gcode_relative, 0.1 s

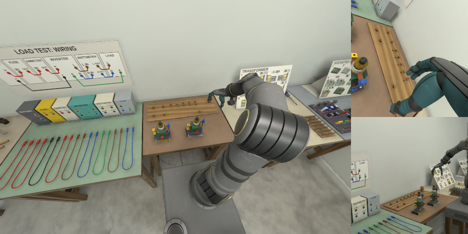R 429 -153 245, 2 -4 -100, 87 49 -1, 62, tips 13 2 105, 20 77 106, 5 77 105. Base. Head -10 52. Camera 13 145 711, 61 -11 -79, -17 -99 0

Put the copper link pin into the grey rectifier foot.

M2
